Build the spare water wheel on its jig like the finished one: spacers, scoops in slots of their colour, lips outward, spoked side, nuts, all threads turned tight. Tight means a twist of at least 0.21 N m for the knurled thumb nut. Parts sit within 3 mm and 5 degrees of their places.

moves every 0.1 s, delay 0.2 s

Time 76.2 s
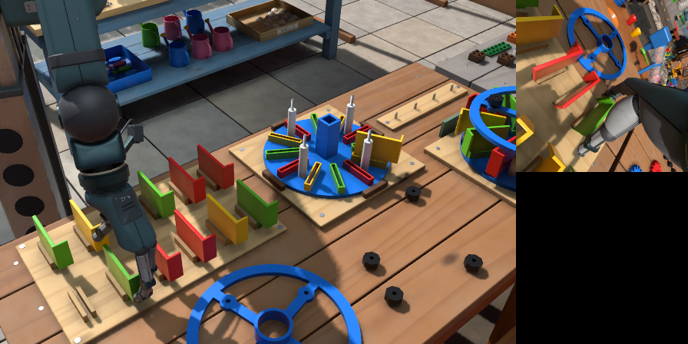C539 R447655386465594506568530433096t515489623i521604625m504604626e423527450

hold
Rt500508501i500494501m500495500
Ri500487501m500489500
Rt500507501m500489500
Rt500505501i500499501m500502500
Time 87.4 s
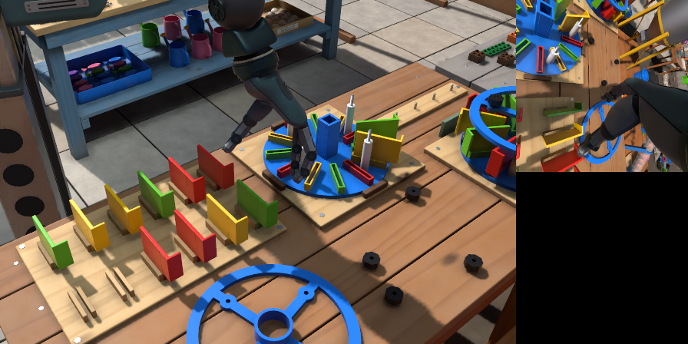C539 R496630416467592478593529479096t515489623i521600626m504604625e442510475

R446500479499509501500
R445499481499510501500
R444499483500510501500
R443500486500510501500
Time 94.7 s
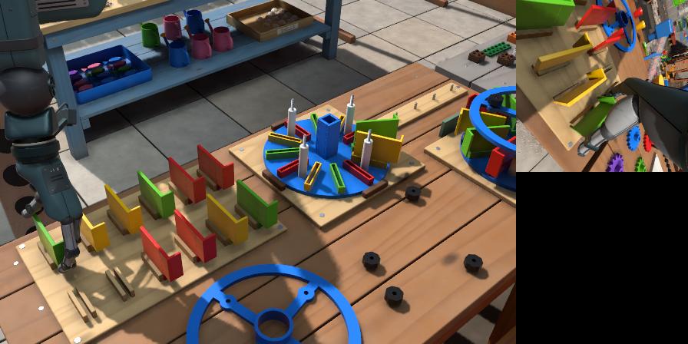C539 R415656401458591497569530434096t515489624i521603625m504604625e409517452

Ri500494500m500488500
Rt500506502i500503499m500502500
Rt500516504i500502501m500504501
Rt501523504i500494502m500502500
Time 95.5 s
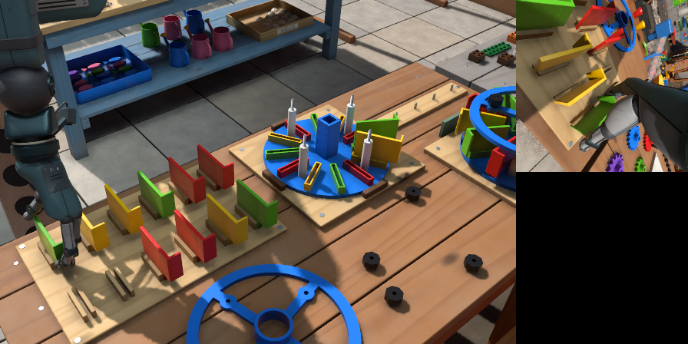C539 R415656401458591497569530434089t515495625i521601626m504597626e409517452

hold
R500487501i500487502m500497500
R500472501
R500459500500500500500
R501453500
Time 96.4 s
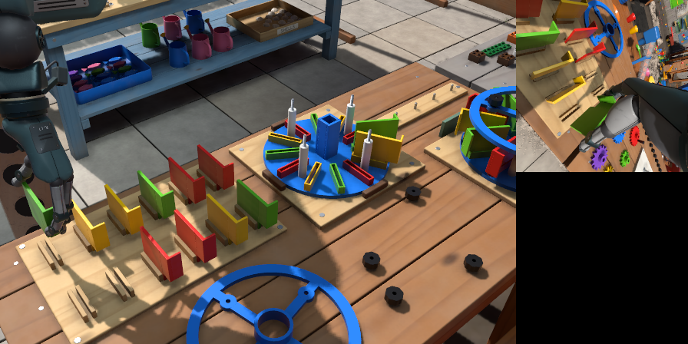C539 R416635401458591497569530434089t515495625i521600626m504597626e407503464

R527483491500495500500
R521494494500496500500
R512499497
hold
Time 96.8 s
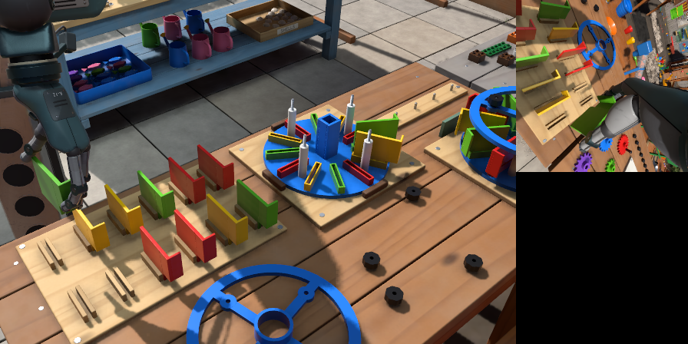C539 R427622397458591494574530440089t515495625i521600626m504597626e410498470

hold
hold
B500500503
B499500511
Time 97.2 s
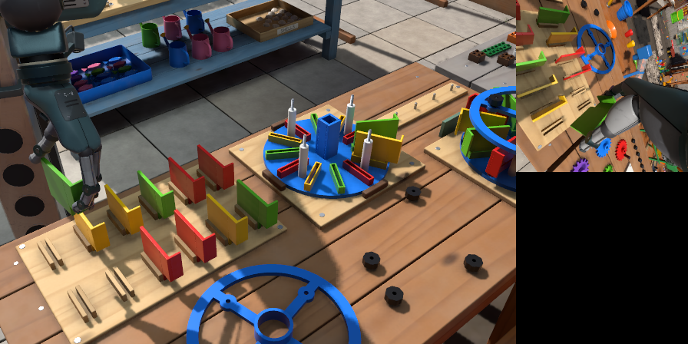C539 R429622397458591493575530441089t515495625i521600626m504597626e411498470

B497500523
R501500500 B495500536
B494500548
B493500557
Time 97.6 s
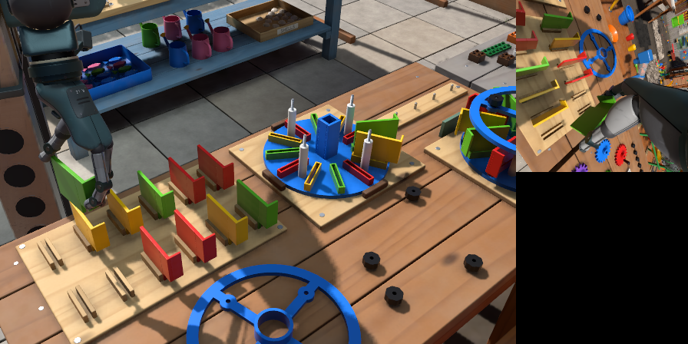C539 R435622399459591491578530445089t515495625i521600626m504597626e413498472

R501500501 B491500566
R500499501500499500500 B490499572
B490499577
R500500500500500500500 B490499579
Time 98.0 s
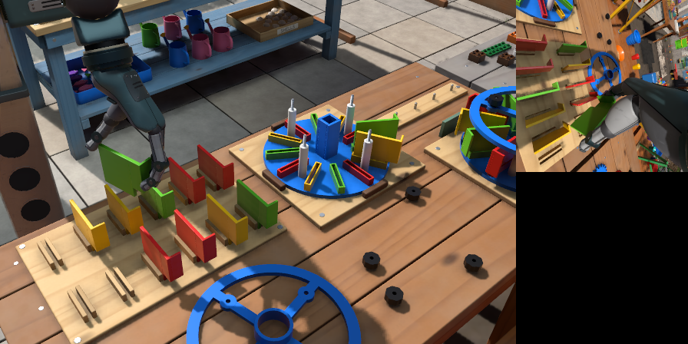C539 R453622410461591483587530461089t515495625i521600626m504597626e418498477

B490499580
B490499579
B490499575
B490499569
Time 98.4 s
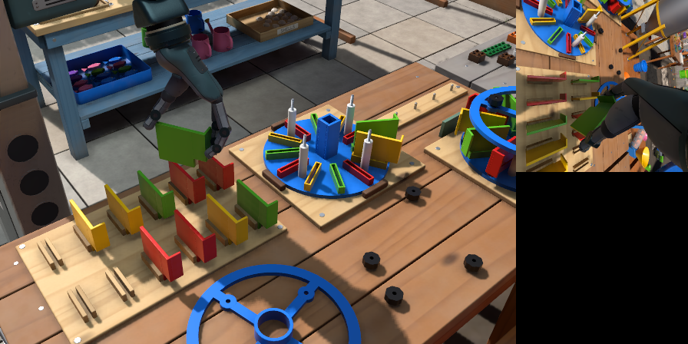C539 R472622428466591475594530482089t515495625i521600626m504597626e422498485

Rt501517502i499486502m500495500 B491500562
B493500553
B495500543
B496500532
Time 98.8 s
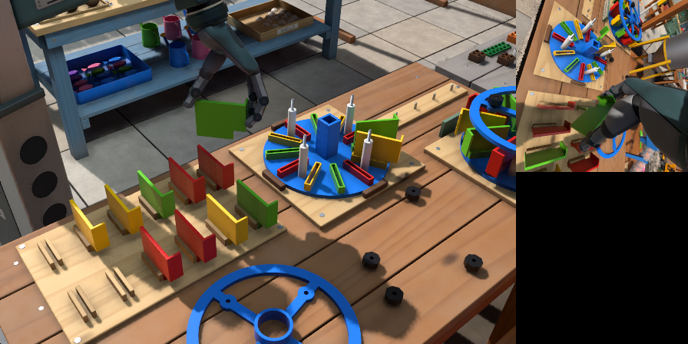C539 R482622443471591469595530498088t515495625i521600626m504597626e424498490

R500500500 B497500519
hold
R499500499
hold
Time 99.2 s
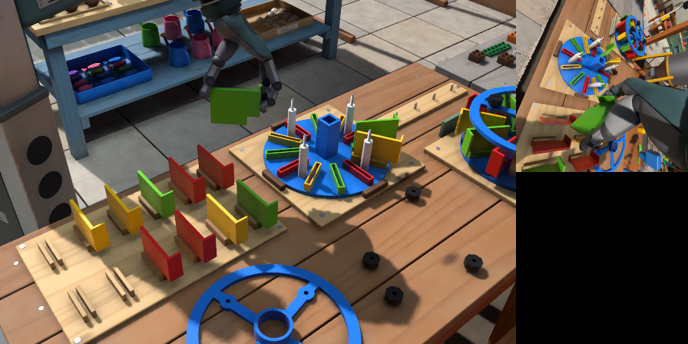C539 R487622451474591467595530506088t515495625i521600626m504597626e425498494

hold
R500500500501502500500 B500500500
R503499500506511500500
R507499500511522500500
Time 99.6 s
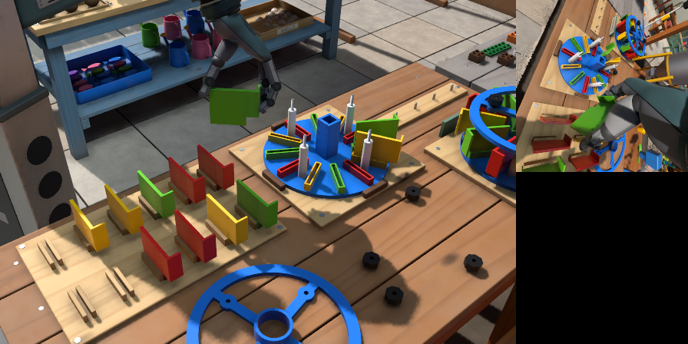C539 R487622451473591468595530505088t515495625i521600626m504597626e425498493

R509500500515531500500
R509500501516536501500
R509500501516539502500
R509500501515540503500
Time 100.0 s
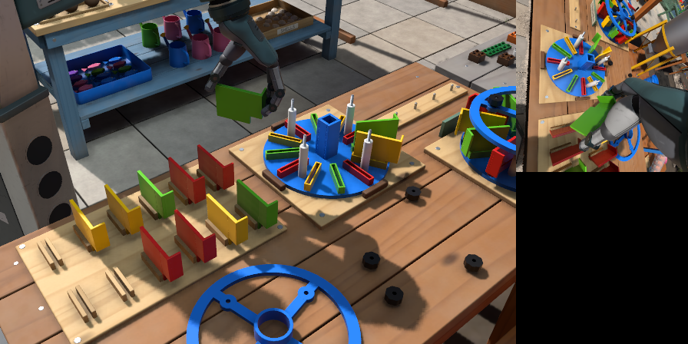C539 R489622452466594494592532478088t515495625i521600626m504597626e426501492

R509500502514540503500
R509500502512540504500
R508501503511540505500
R507501503510540506500
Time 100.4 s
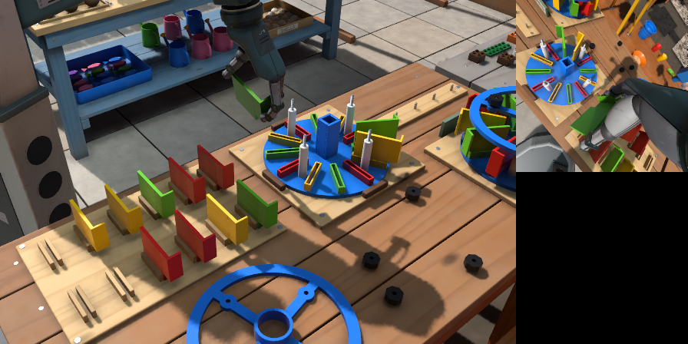C539 R493622454470589534565545438088t515495625i521600626m504597626e430505489

R507501504508541507500
R507500505507541508500
R507500506506541509500
R508501506504541510500
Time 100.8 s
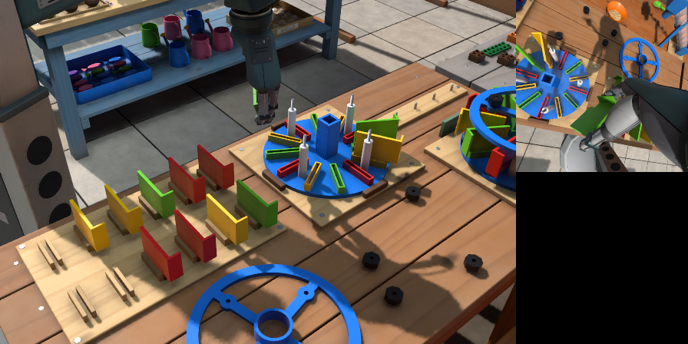C539 R497622456491581558516559421088t515495625i521600626m504597626e434509487

R508502507503541511500
R508502508501540513500
R508504509499540514500
R508508509497539514500
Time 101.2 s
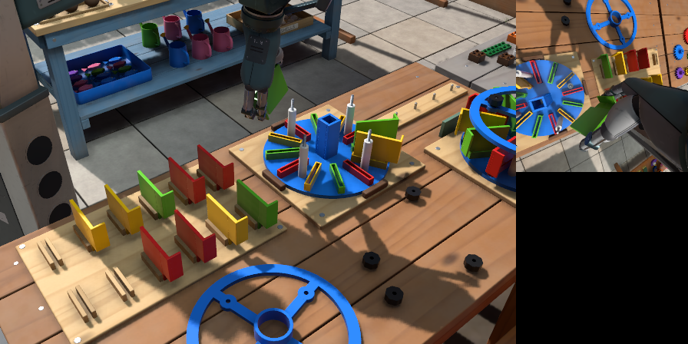C539 R502623460517578559453560435088t515495625i521600626m504597626e439515487

R509515509496537515500
R508523508495533514500
R505534505496521509500
R502540502498508504500
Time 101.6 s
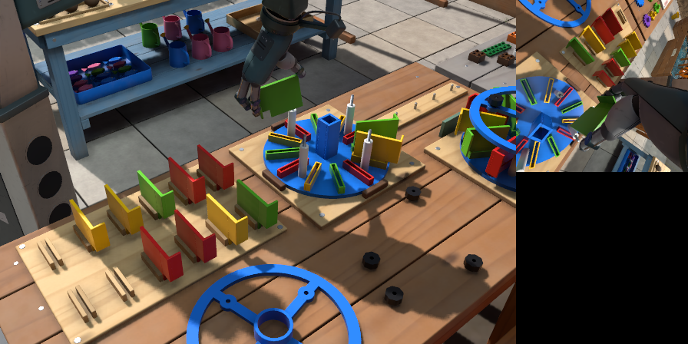C539 R506629463528586542415543469088t515495625i521600626m504597626e446524488

R500537500
R500528500
R499515500
R499505500
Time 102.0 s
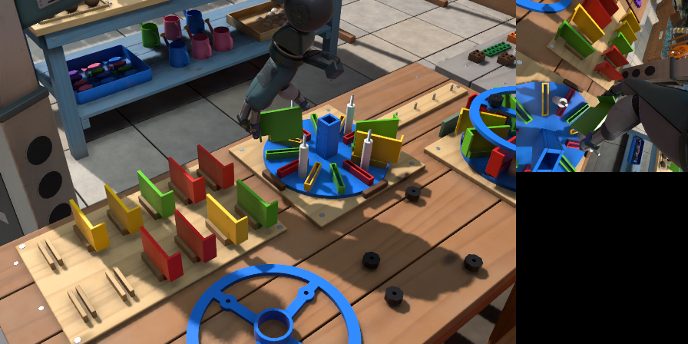C539 R506643463528588539412539474088t515495625i521600626m504597626e450533487

hold
hold
hold
R500502500
R500504500499501500500
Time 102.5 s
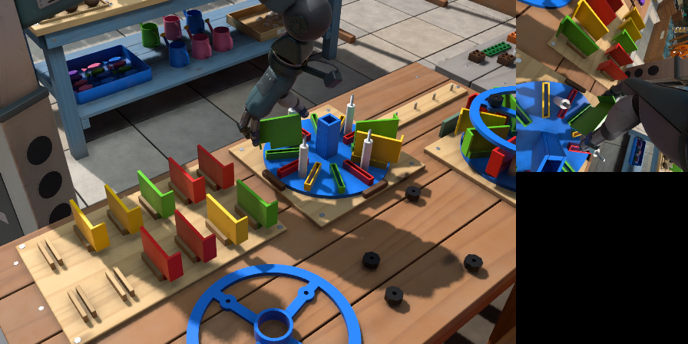C539 R506646463528588539412539474088t515495625i521600626m504597626e451535486

R500505500
R499505500
R499504500t501515503i499486503
R500502501
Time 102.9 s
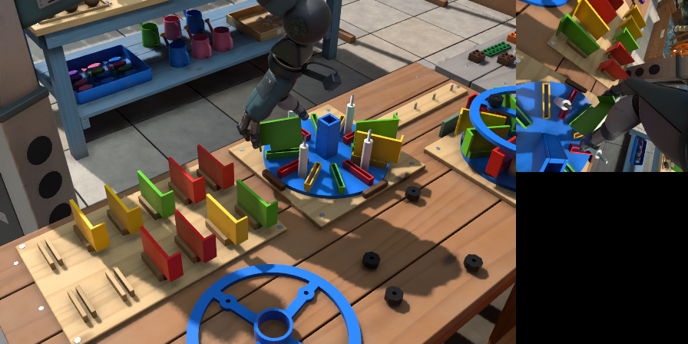C539 R506648463528588538412539475088t515495625i521600626m504597626e451536486

R500501502
R499501503
R499501503
R499502502i500487502m500498501
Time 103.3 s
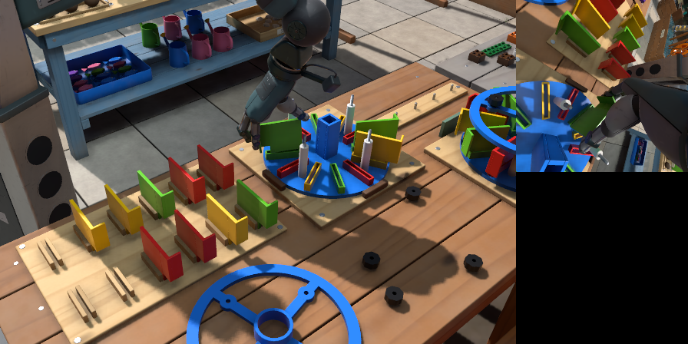C539 R506648464528588538412539475090t515493624i521599626m504596626e451537486

R498501499
R497501498500500499500
R497501497
hold
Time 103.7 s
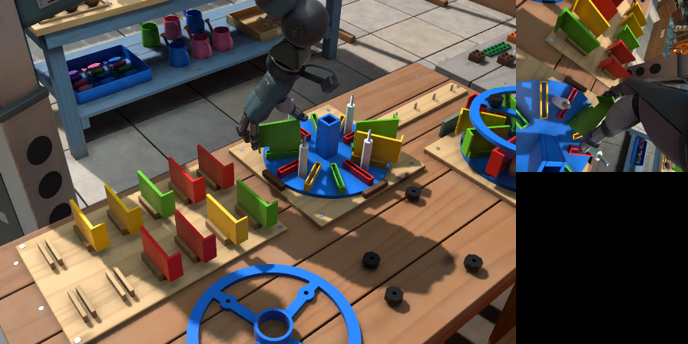C539 R505649464529588538412540475089t515493625i521599626m504596627e451536486

R499501499
hold
R500502501
R500503501
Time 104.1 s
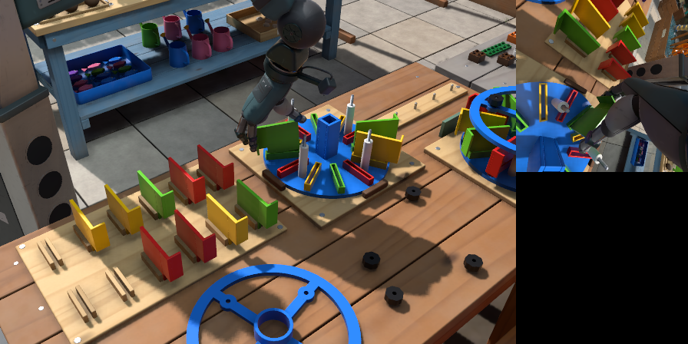C539 R505650464529588538412540475089t515493625i521599626m504596627e451536486

R501504500500500501500
R502504499501499503500
R504504499503499505500
R505505499503499506500
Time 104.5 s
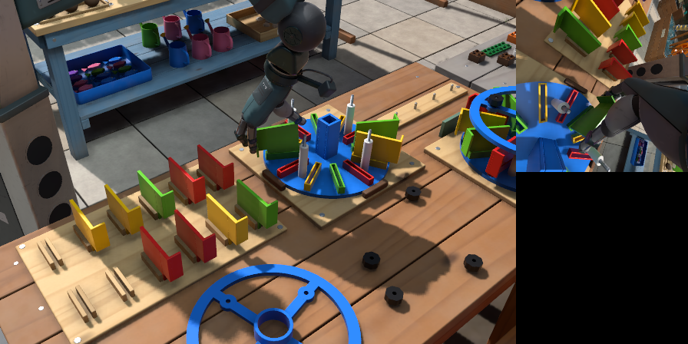C539 R505651464527588539411539475089t515493625i521599626m504596627e452539485

R504505499503500505500
R502504499502500503500
hold
Rm500496500
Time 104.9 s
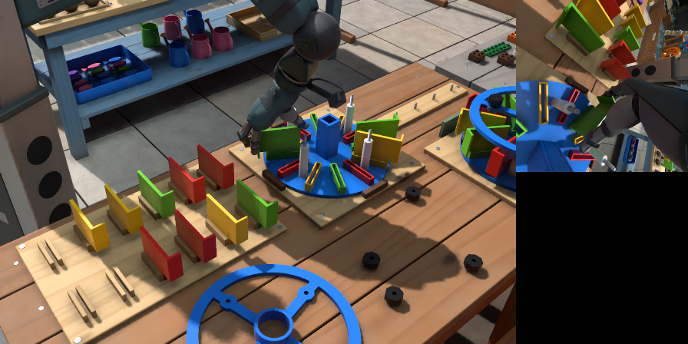C539 R506652463520588542409533476089t514493625i521599626m504596627e454546485

hold
R500500500500500500500
hold
hold
hold
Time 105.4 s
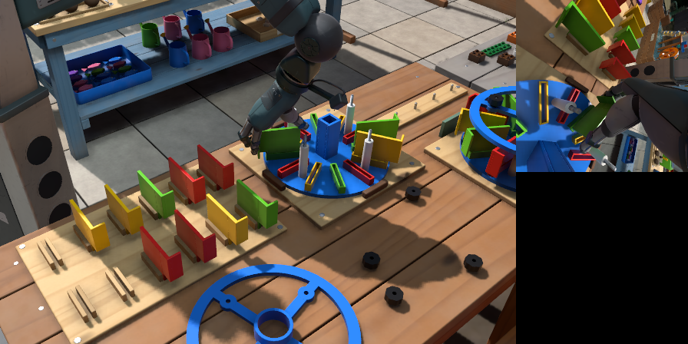C539 R506652464520588542408532476089t514494625i521599626m504596627e454547485

R500500500500500500500
hold
hold
hold
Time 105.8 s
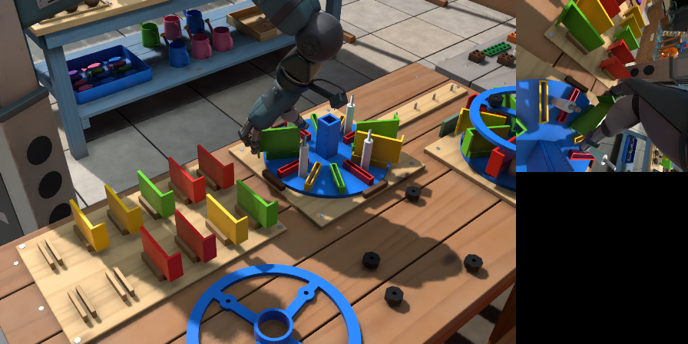C539 R506652464520588542408532476089t515494625i521599626m504596626e454546485

Rt501514502i499488502
Rt500506501i500495501m500498500
Rt500499500i500501500m500501500
Rt500497499i500502500m500503500
Rt500497499i500501500
